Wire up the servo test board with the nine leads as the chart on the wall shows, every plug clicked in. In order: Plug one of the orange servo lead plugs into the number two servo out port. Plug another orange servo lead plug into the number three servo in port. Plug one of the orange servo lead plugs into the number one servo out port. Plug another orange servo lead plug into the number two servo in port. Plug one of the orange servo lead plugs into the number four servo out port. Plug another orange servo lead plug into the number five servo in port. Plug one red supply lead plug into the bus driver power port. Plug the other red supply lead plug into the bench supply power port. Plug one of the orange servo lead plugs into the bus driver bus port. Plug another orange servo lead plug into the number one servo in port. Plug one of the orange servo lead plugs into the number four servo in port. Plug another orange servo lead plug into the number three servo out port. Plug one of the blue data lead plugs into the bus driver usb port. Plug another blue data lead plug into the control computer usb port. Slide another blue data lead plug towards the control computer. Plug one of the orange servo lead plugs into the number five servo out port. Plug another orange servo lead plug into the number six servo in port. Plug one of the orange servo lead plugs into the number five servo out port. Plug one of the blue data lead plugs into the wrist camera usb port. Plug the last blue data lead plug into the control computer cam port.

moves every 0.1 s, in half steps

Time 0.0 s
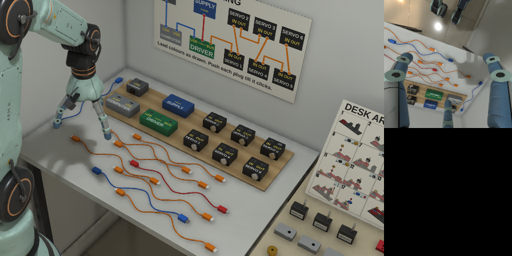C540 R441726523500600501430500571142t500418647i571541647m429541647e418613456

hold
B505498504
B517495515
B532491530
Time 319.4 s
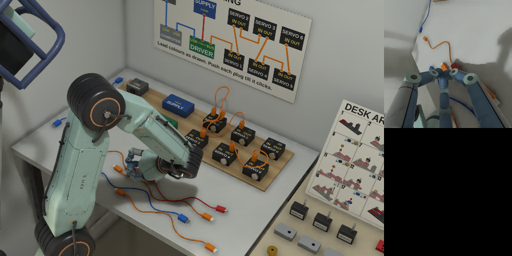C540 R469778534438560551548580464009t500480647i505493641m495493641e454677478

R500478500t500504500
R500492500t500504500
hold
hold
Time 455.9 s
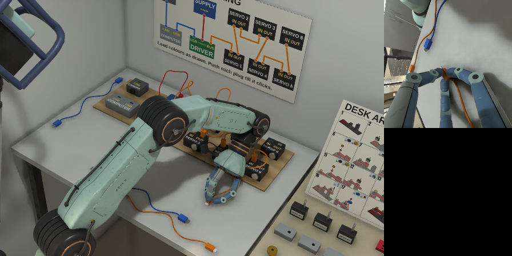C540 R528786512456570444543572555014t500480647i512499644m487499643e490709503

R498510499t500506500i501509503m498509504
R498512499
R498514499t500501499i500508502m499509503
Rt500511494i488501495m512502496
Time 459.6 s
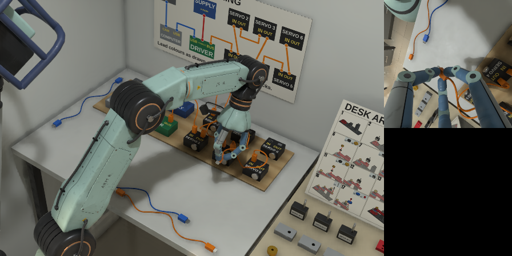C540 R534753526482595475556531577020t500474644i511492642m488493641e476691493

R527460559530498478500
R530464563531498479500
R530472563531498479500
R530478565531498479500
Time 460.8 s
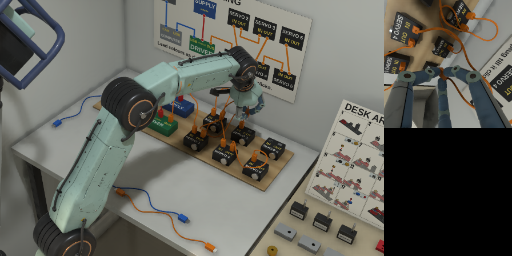C540 R556747571526587543548450573020t500474644i511492642m488493641e471688492

R524552552534498479500
R519562542532498478500
R513568529530498481500
R507566516525498485500
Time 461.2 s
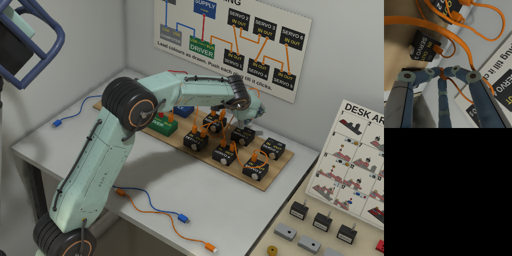C540 R560760580536570561538429559020t500474644i511492642m488493641e472688492

R505554503515500491500
R503538499
R500520500
R500510500
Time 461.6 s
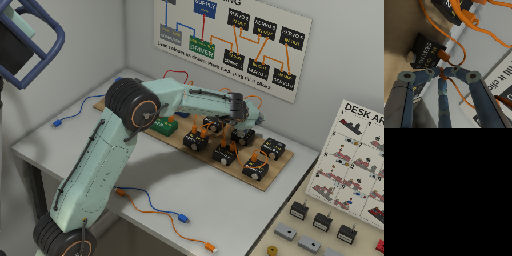C540 R561766581538566564535425556020t500474644i511492642m488493641e473690493

hold
hold
R499506497504502500500
R499514495507506500500
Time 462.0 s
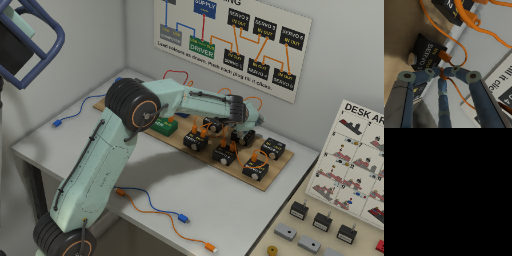C540 R561767580539565565536424554020t500474644i511492642m488493641e473690493

R500514496507506500500
R501510498
R500508500
R500510500
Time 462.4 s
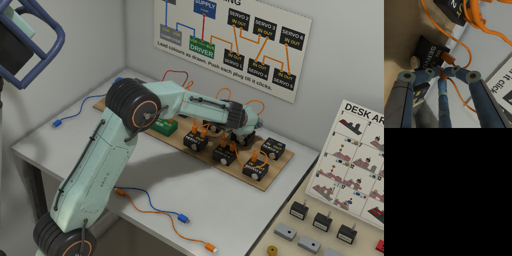C540 R561769580541563566537423552020t500474644i511492642m488493641e473690493

R500510500
R500510500
hold
hold
hold
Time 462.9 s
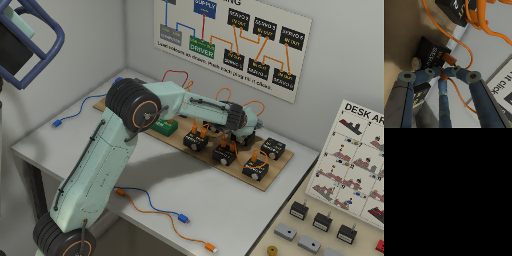C540 R561770580541563566537423551019t500475644i511493642m488494641e474690494

R499500502
R500492500
R502484501
R500480500
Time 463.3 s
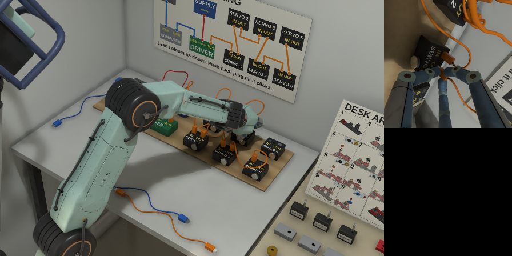C540 R561768580540564566537423552019t500475644i511493642m488494641e473690493

R500486500
hold
hold
hold
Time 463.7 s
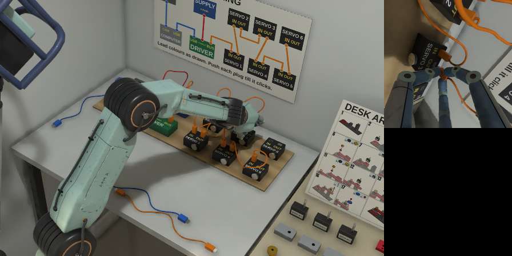C540 R561767580540564566537423552019t500475644i511493642m488494641e473689493

R497504501500502500500
R497510501
R497510501
R500510500
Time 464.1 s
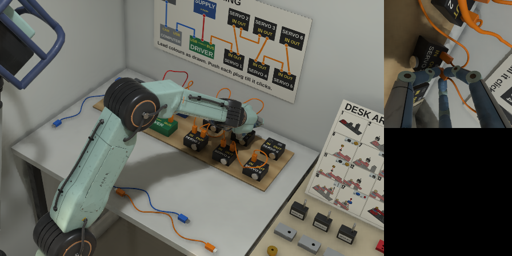C540 R560768580541564565538423551019t500475644i511493642m488494641e473689493

R500510500
R500510500
R500510500
R500510500
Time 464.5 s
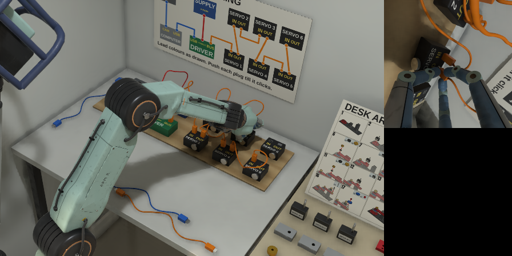C540 R560770580541563566537423551019t500475644i511493642m488494641e473690494

hold
R500508500
hold
hold
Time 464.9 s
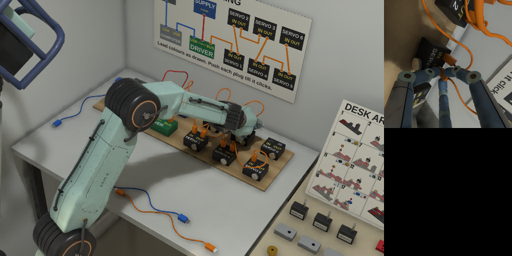C540 R560770580541563566537423551018t500475644i511493642m488495642e473690493

hold
R501512503
R501516503
R499520502
R501522503
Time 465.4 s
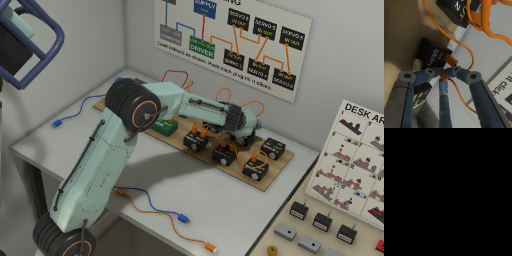C540 R560771579541563566537422551018t500475644i511495642m488496642e473690494

R501520503
hold
hold
R500514504495500504500
